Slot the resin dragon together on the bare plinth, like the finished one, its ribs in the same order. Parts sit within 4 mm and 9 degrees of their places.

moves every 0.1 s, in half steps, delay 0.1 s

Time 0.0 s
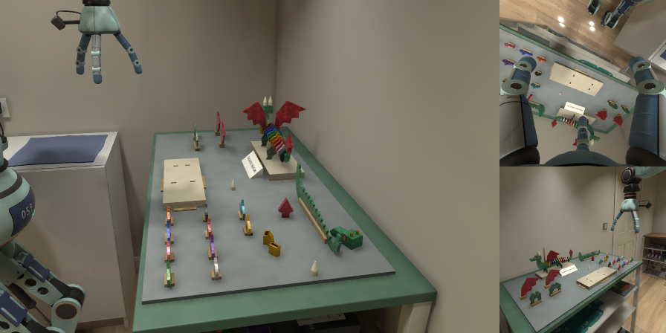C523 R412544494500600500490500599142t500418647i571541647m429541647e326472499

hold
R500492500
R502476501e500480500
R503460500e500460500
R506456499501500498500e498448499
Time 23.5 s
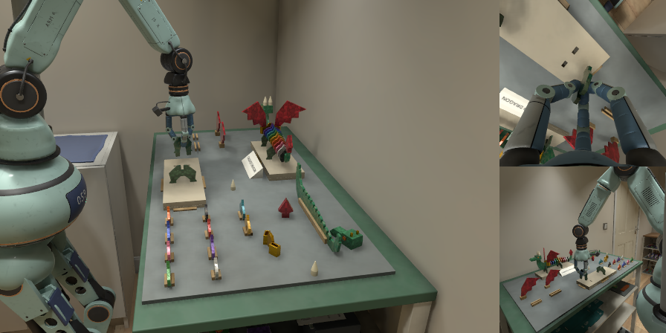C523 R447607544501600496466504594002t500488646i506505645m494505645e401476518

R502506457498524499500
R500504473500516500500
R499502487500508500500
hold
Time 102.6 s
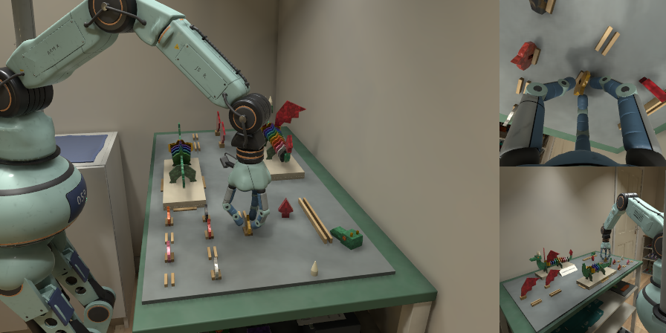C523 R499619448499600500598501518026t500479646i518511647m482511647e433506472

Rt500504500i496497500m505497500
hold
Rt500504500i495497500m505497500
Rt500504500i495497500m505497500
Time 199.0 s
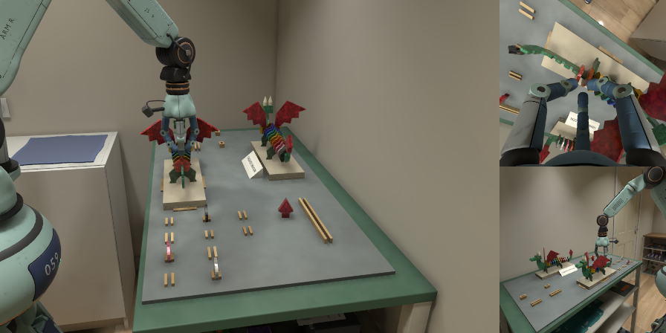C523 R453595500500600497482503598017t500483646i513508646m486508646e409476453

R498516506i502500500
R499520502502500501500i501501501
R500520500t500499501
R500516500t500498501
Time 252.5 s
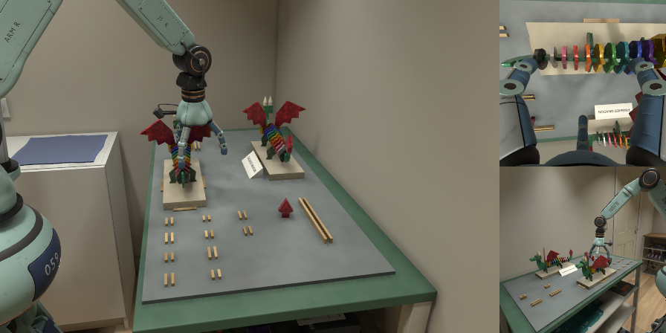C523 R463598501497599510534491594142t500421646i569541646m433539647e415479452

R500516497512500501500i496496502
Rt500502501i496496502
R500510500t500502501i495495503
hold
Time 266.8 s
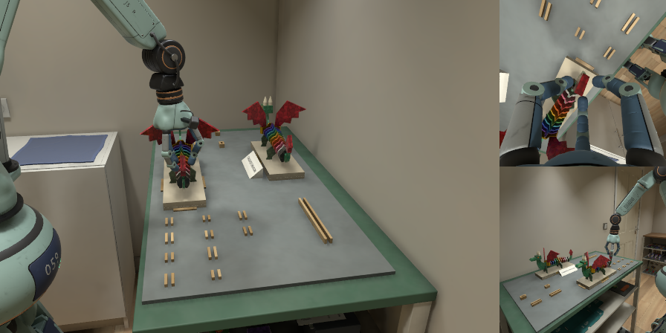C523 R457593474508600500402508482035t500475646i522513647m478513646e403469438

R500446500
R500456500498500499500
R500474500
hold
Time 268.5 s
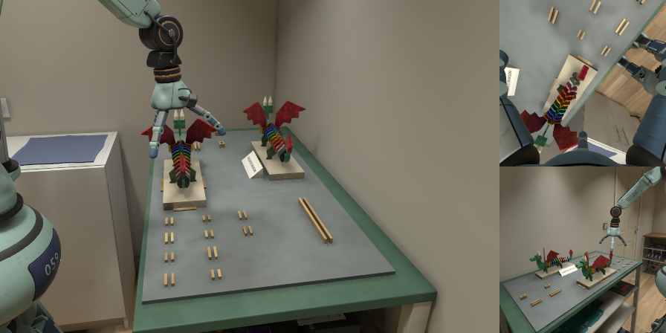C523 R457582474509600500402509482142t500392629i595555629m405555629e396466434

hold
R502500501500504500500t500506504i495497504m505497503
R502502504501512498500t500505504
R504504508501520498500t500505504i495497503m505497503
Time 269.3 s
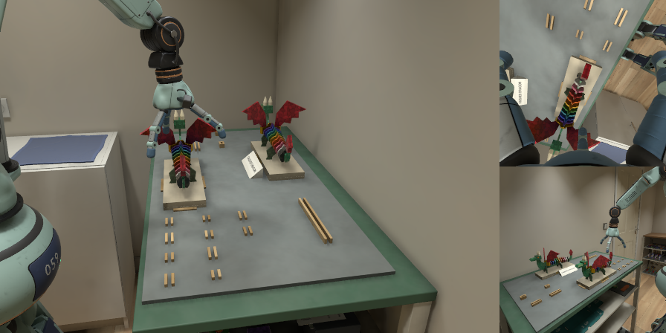C523 R458583476510599498401510503142t500398633i588551634m412551634e398467436

R505506516501538496500m498501499
R505506516501536496500i502501498
R507506515501538498500
R507506515501538498500
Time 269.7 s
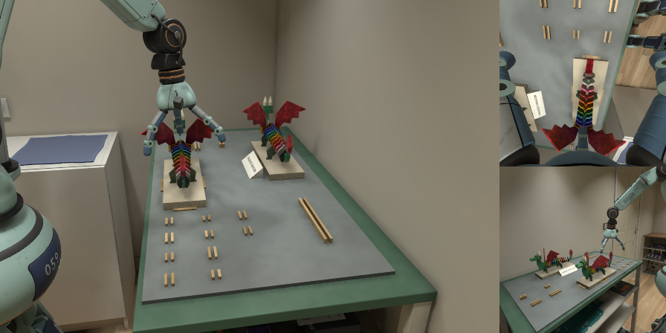C523 R459584480512599495406513531142t500399634i587550634m413550635e400468439

R507504515501538496500
R507504515501538496500
R507506515500538497500
R504506515500536497500
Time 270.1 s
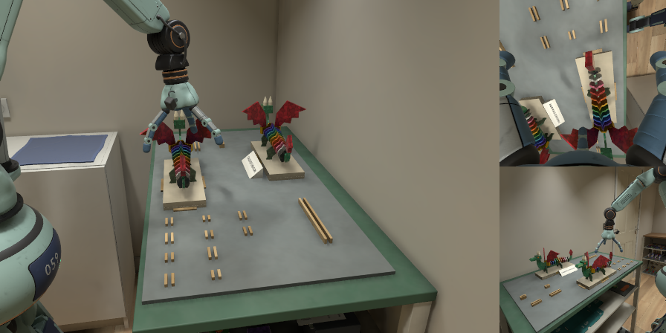C523 R461585483512599492419515557142t500399634i587550634m412550634e402470442

R505506516501536496500
R507506515502538497500
R507506515501538498500
R507506515500538497500
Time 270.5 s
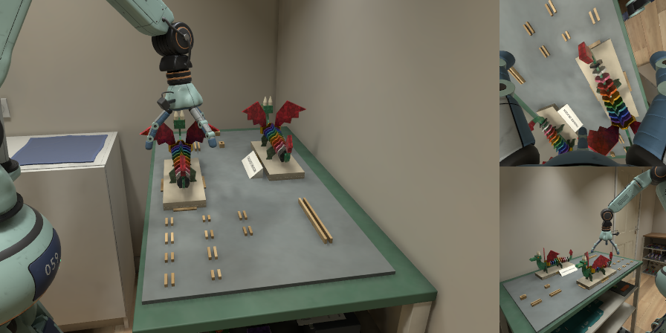C523 R462586486512599489439516577142t500399634i587550634m412550634e405472446

R507506515500538497500
R505506514500536497500
R507504515501536496500
R507506515501538496500
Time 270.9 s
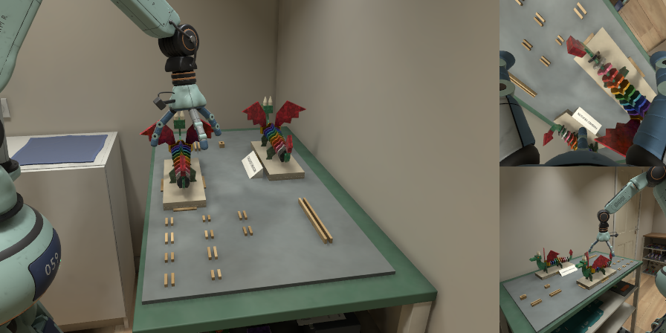C523 R463588489510598485463518591142t500399634i587550634m412550634e408474449

R507506515502538497500
R507506515501538498500
R507506515500536497500
R507506515500536497500
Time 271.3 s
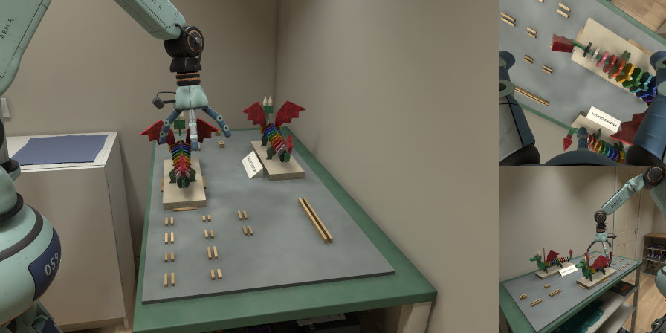C523 R465589492508598483491518598142t500399634i587550634m412550634e410477453

R507506515500538497500
R507504515501538496500
R505506514502534497500
R504508511501526498500
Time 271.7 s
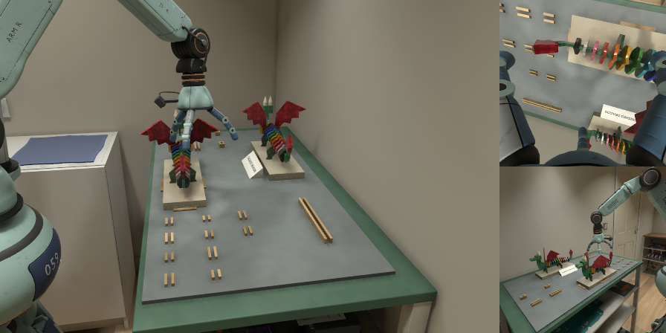C523 R466590495505598480520518596142t500399634i587550634m412550634e413480456

R505510506501516498500
R502510504500508500500
hold
hold
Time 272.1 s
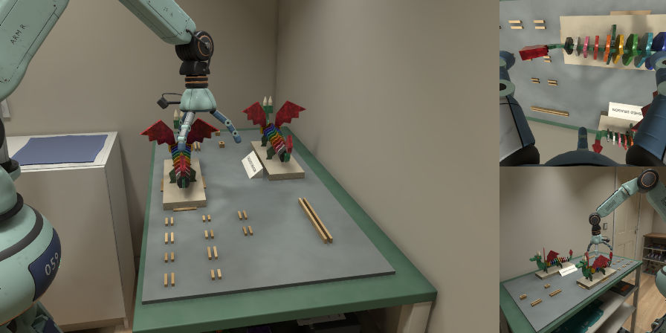C523 R467592497503598480534517593142t500399634i587550634m412550634e415482458

hold
hold
hold
R501506498498500499500
R501512498497498498500
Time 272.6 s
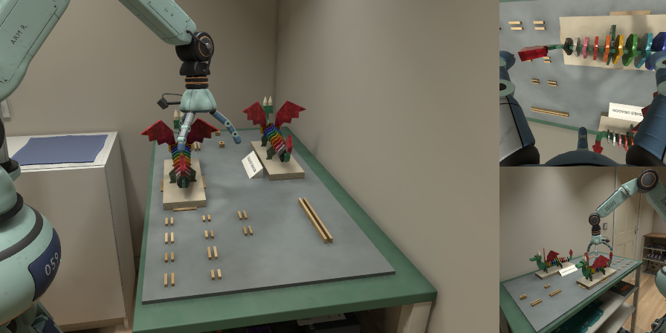C523 R467592497503598480534518593142t500399634i587550634m412550634e415482458

R500514500494498498500
R500514500
R500512500503500500500
R501512498509500502500
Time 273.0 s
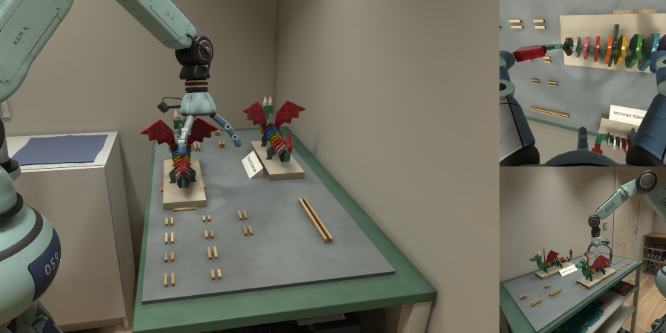C523 R467595497504598478533519593142t500399634i588550634m412550634e416483460

R501512498509502502500
R501512498507502500500i499501500
Rt500502501
R501506498501500498500t500503502
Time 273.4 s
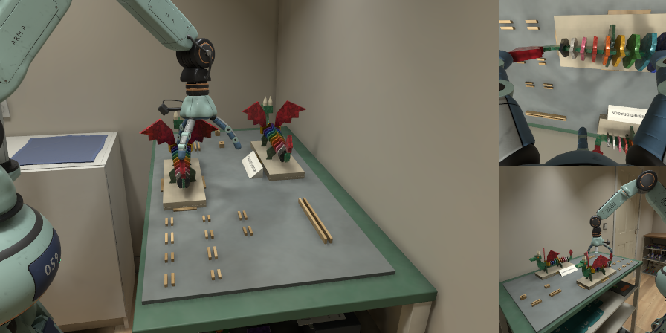C523 R467596497502599485533514593142t500397632i588550634m412550634e416482458

hold
hold
Rt500504503
hold
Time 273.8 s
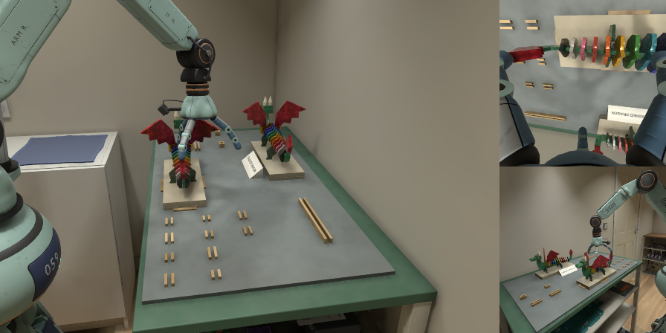C523 R467596497502599485533514593142t500398633i588550634m412550634e416482457

hold
Ri499501501
R502502501
R500496500497500498500i499501501
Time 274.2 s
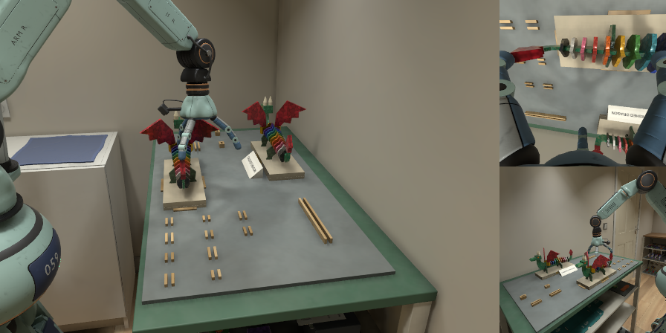C523 R467596497502599485533514593142t500399634i588551634m412550634e416482457

R499488502t500503502
R499484502t500501501
R500484500498500499500t500498499i499499500
R501488498497500498500i500499500
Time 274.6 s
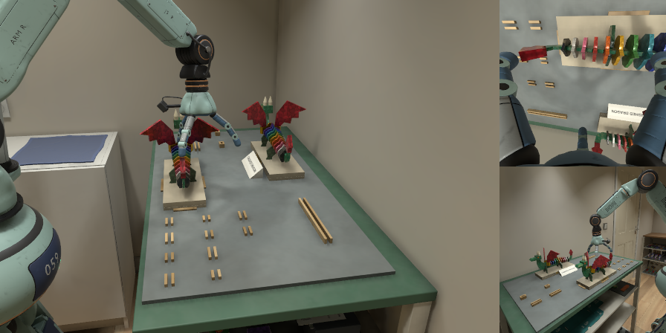C523 R467593497503599483533515593142t500402636i587552635m412550634e415482457

R502492501496500499500t500498498
hold
R500500500
hold
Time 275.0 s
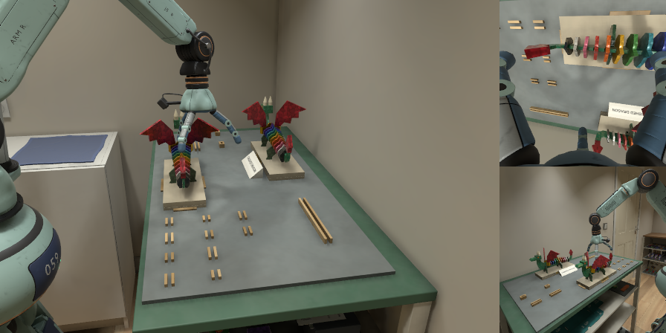C523 R467592497503598481533517593142t500399634i587551634m412550634e415481457

hold
hold
R500484500
R500466500
R500448500
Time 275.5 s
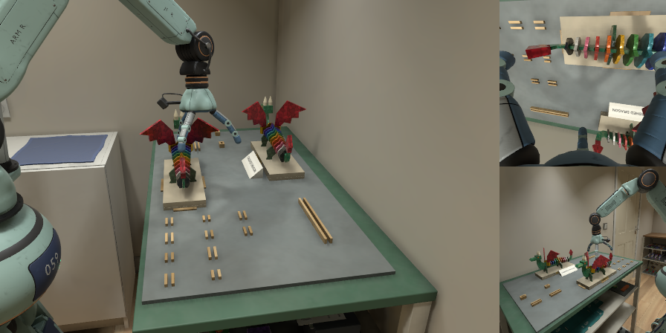C523 R467591497503598481533517593142t500399634i587551634m412550634e414481457

R500440500
R500428500
R498426499
R500440500
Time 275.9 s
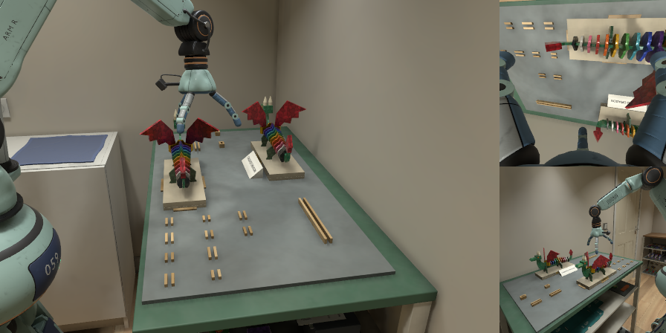C523 R467578497503598481533516593142t500399634i587551634m412550634e411477453

R500462500
R500482500
hold
hold
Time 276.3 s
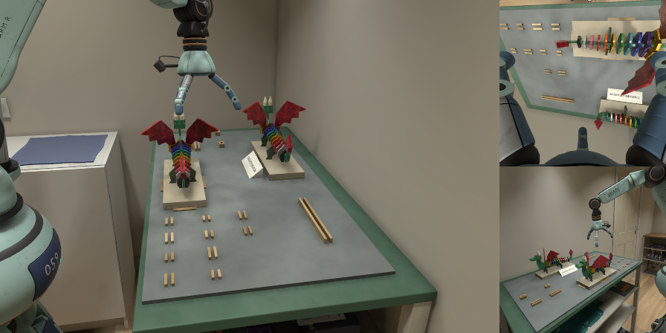C523 R467568497503598481533517593142t500399634i587551634m412550634e408475451

hold
R502488501
R500472500
R500452500
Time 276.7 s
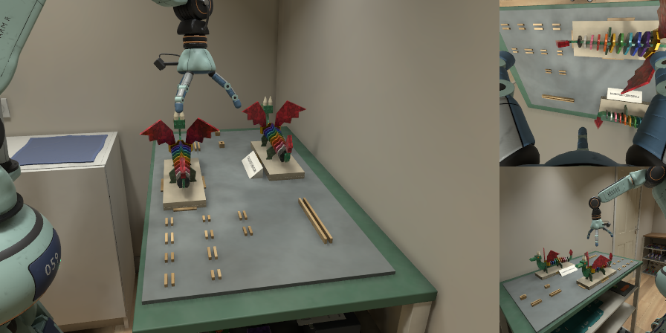C523 R467566497503598481533517593142t500399634i587551634m412550634e408475451

R500438500
R500436500
R500442500
R500456500
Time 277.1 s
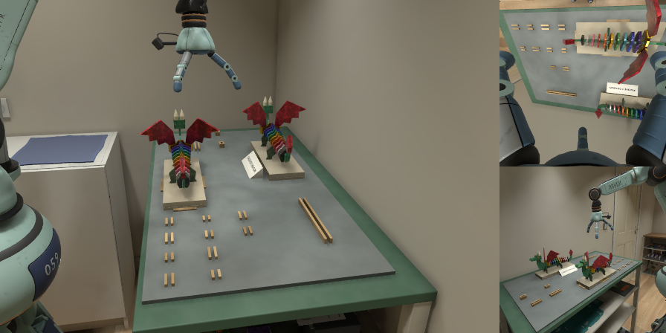C523 R467554497503598481533516593142t500399634i587551634m412550634e406473449

R500472500
R500486500
hold
hold
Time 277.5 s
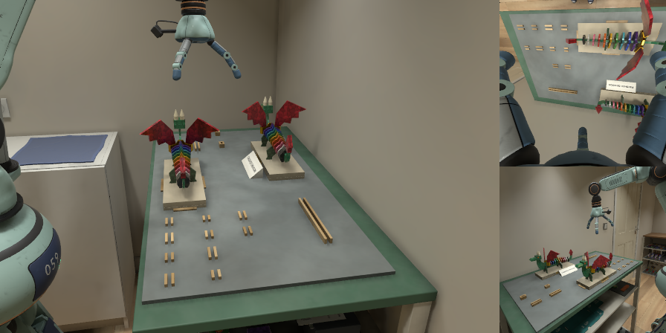C523 R467548497503598481533517593142t500399634i587551634m412550634e405472448

hold
hold
hold
hold
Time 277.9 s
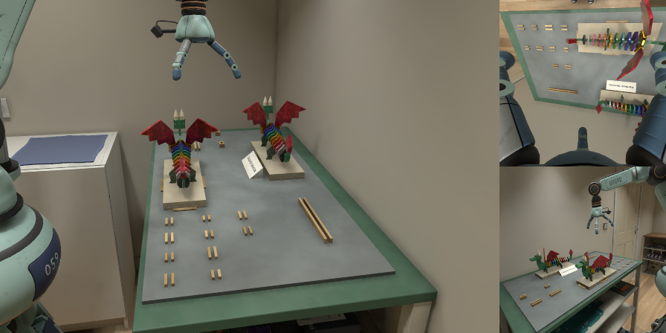C523 R467548497503598481533517593142t500399634i587551634m412550634e405472448

hold
hold
hold
hold
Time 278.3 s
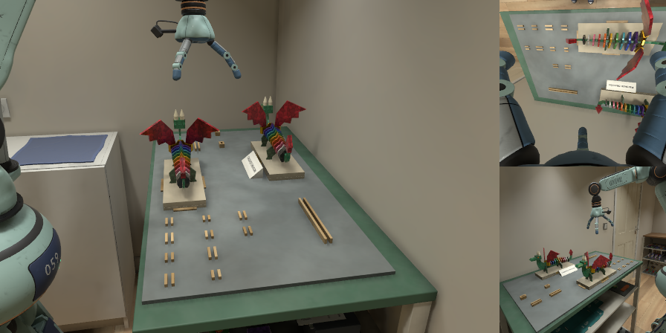C523 R467548497503598481533517593142t500399634i587551634m412550634e405472448

done
